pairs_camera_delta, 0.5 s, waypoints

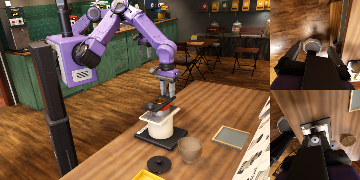R 158 16 1074, 8 92 38, 73 20 -65, 37. L 74 -255 1613, 8 92 38, 52 28 -80, 94. Base. Camera 633, -8 -92 -38

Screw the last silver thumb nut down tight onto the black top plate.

R: position x=+0 y=-1 z=+1 rotation rx=-5.4 ry=-61.4 rz=-25.0 | L: position x=+0 y=+0 z=+0
